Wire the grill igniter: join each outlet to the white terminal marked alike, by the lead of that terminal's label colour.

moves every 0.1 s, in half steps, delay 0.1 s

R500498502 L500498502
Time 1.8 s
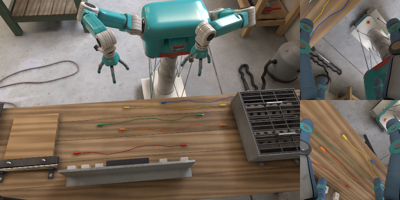C560 R461716419499600501599501514126t500427623i572500623m500572623r428500623e429680481 L569717429500600501401500486126t500573623i573500623m500427623r427500623e627677470

B500500498
B502500492
B504500483
B505500473
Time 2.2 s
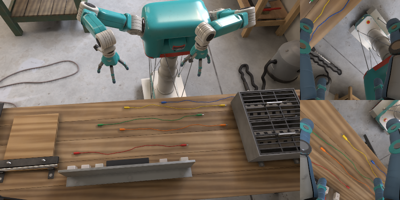C560 R460716419499600501599501513126t500427623i572500623m500572623r428500623e429680481 L569717429500600501401500487126t500573623i573500623m500427623r427500623e627677469

R497496504 L497496504 B506499466
R498496504 B508497460
B510496454
B512495449
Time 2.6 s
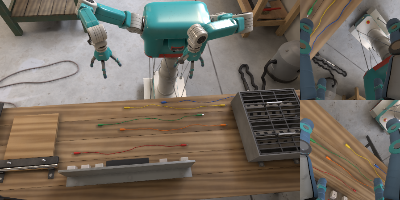C560 R449716428499600501600501501126t500427623i572500623m500572623r428500623e425681491 L558717425500600501400500499126t500573623i573500623m500427623r427500623e621677459

L498498500 B513493446
R500498502 B514491446
B515489444
R498498500 B516486442
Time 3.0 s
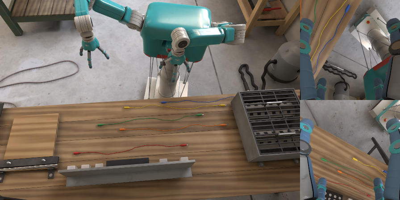C560 R432716445500600501598501481126t500427623i572500623m500572623r428500623e422681510 L538717419500600501402500519126t500573623i573500623m500427623r427500623e608677441

B517484442
B518482442
B520480440
L498498501 B521477439
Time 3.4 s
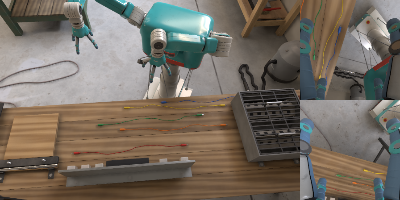C560 R417716468500600501591501458126t500427623i572500623m500572623r428500623e423681534 L514717418500600501409500542126t500573623i573500623m500427623r427500623e587677423

B521475439
B521473440
B521471443
B521469445
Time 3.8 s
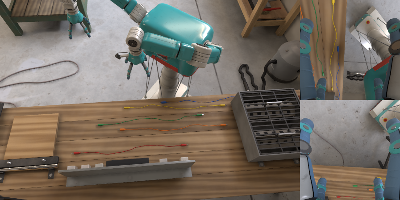C560 R407716493500600501578501437126t500427623i572500623m500572623r428500623e429681556 L489717421500600501422500563126t500573623i573500623m500427623r427500623e561677408

B519467448
B518465452
B517463458
B515461464
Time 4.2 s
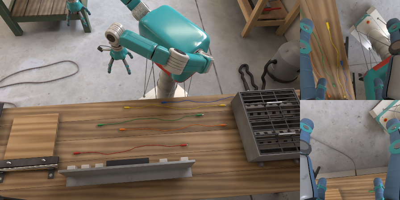C560 R403716516500600501563500422126t500427623i572500623m500572623r428500623e438681573 L468717428501600501437500578126t500573623i573500623m500427623r427500623e535677400

B512460469
B511458476
R500498500 B509456484
B507455492
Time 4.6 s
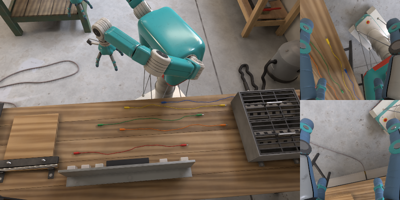C560 R403716532500600501551500414126t500427623i572500623m500572623r428500623e447681584 L454717436501600501449500586126t500573623i573500623m500427623r427500623e515677398

B504454499
L504496500 B502453507
R504494500
B500452517
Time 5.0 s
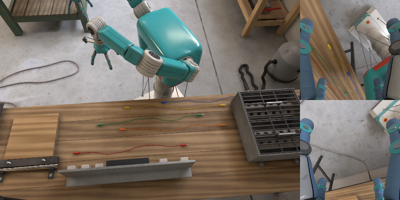C560 R402716536500600501547501412126t500427623i572500623m500572623r428500623e450681587 L449717437501600501453500588126t500573623i573500623m500427623r427500623e507677397

B503453520
B508453531
R500500500 B513453552
R498500495 L500498496 B517455570
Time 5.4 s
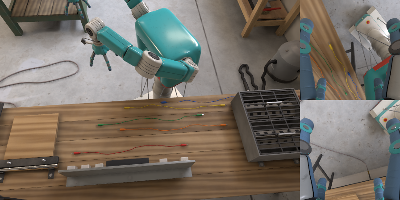C560 R398716531500600501549500413126t500427623i572500623m500572623r428500623e446681584 L447717434501600500451500587126t500573623i573500623m500427623r427500623e506677395

R499498495 B521457582
R499498497 L501500498 B524459590
B527462597
B529465602
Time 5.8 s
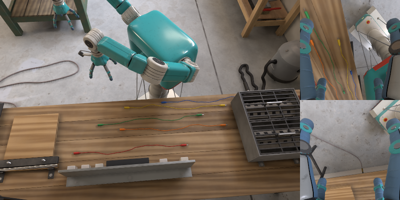C560 R384716504500600501562501422126t500427623i572500623m500572623r428500623e424680566 L449717416501600501438500578126t500573623i573500623m500427623r427500623e512677388

R500498497 L501498498 B531468605
L501498499 B533472606
L501498499500498500500 B534475607
R502496499500498500500 B534478607
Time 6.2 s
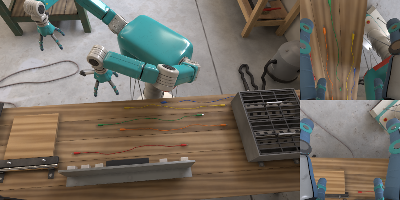C560 R373716463500600501578500438126t500427623i572500623m500572623r428500623e398680533 L456717392500600501422500562126t500573623i573500623m500427623r427500623e523677379

B533482604
B532485598
B530488592
B528491586
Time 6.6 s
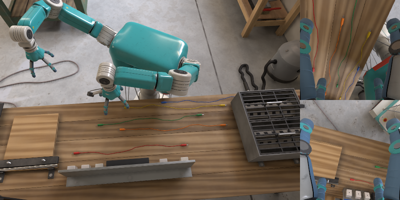C560 R370716422500600501590501457126t500427623i572500623m500572623r428500623e380680495 L467717371500600501410500543126t500573623i573500623m500427623r427500623e536677373

R501498502 B525493578
L500496500 B522495569
B518497554
R501498502500502500500 L501498502500502500500 B513499537
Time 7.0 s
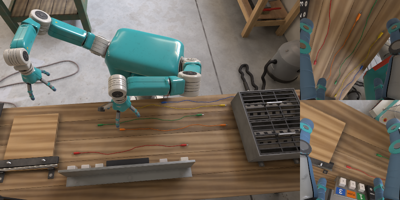C560 R375716392500600501596501473126t500427623i572500623m500572623r428500623e371680465 L478717358500600501404500527126t500573623i573500623m500427623r427500623e546677371

R499498504 L499498502 B508500520
R500496508
R500496510
L499496504
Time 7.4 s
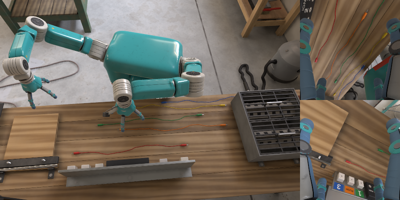C560 R377716384500600501597501477126t500427623i572500623m500572623r428500623e370680453 L482717354500600501403500523126t500573623i573500623m500427623r427500623e550677371

hold
hold
hold
R500496502
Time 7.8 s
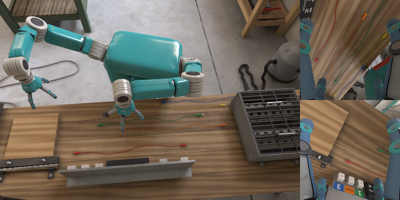C560 R377716384500600501597501477126t500427623i572500623m500572623r428500623e369681453 L482717354500600501403500523126t500573623i573500623m500427623r427500623e550677371

hold
hold
B500500500
hold
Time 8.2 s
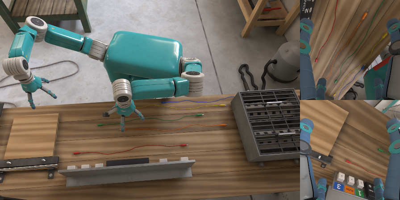C560 R377716384500600501597501477126t500427623i572500623m500572623r428500623e369681453 L482717354500600501403500523126t500573623i573500623m500427623r427500623e550677371

R502498502500496500500
R504498499500490502500
R504498499501484504500
R506498499501480504500
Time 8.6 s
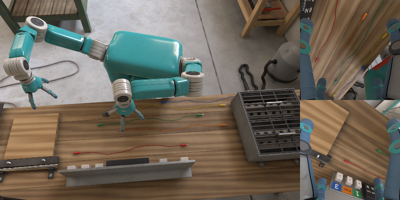C560 R377716383499600501598501482126t500427623i572500623m500572623r428500623e370680452 L482717354500600501403500523126t500573623i573500623m500427623r427500623e550677371

R507498496501474504500
R509498494501466506500e508490492
R511498494504462507500e510488492
R513498495504456507500e510488490
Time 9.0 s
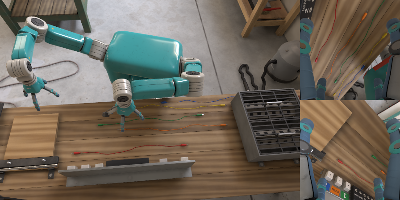C560 R379716382495600502600505504126t500427623i572500623m500572623r428500623e370679451 L482717354500600501403500523126t500573623i573500623m500427623r427500623e550677371

R513500495506452507500e510490490
R515500493506446509500e512490487
R516500490508442510500e513490485
R518500490510438510500e515488482
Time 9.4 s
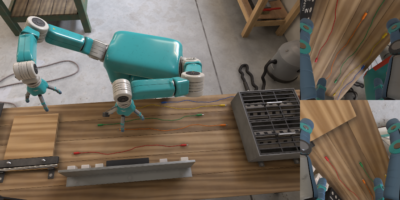C560 R381717380488599503590510541126t500427623i572500623m500572623r428500623e373677449 L482717354500600501403500523126t500573623i573500623m500427623r427500623e550677371

R518502490512434510500e515488482
R520502489512432510500e515488482
R520502489514428509500e517488482
R522504489519424510500e518488482
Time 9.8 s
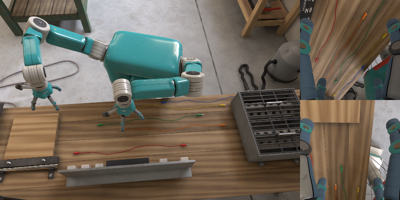C560 R385718378478598504559509581126t500427623i572500623m500572623r428500623e376674445 L482717354500600501403500523126t500573623i573500623m500427623r427500623e550677371

R522504489521424510500e518490480
R522504489523424509500e518490480
R523504491525422511500e520488481
R525506490527420510500e520488481
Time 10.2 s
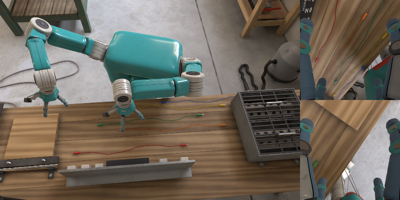C560 R390719375468595505504496600126t500427623i572500623m500572623r428500623e380672440 L482717354500600501403500523126t500573623i573500623m500427623r427500623e550677371

R525506490529420510500e520490481
R522506489529422510500e520492481
R523508491531424510500e520492481
R525508492533424511500e522492481
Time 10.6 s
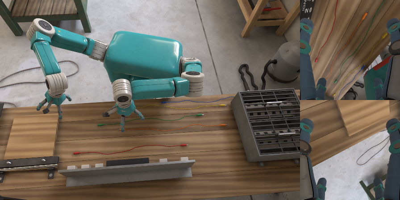C560 R394721372458591504449473582126t500427623i572500623m500572623r428500623e385669436 L482717354500600501403500523126t500573623i573500623m500427623r427500623e550677371

R523508493533426511500e522492481
R523508491535428511500e520492481
R521508493535432511500e520494481
R521508493535436509500e521496483
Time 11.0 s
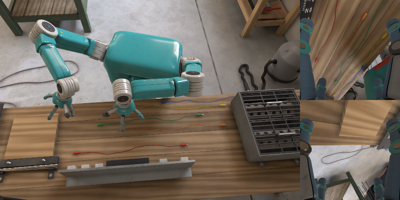C560 R399723370449586502419452534126t500427623i572500623m500572623r428500623e390668432 L482717354500600501403500523126t500573623i573500623m500427623r427500623e550677371

R521508493535438509500e519496484
R520508496535442509500e519496484
R518508496533446509500e517496486
R516508497531450510500e516498488
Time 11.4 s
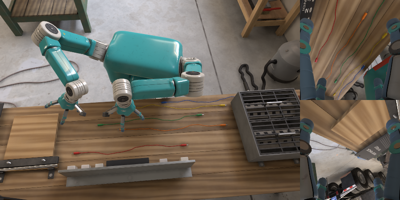C560 R403725369443582500419444483126t500427623i572500623m500572623r428500623e394667428 L482717354500600501403500523126t500573623i573500623m500427623r427500623e550677371

R516506497528454508500e516498488
R514504499526460507500e514498491
R512504499524464507500e512498491
R510504500520470506500e510498492
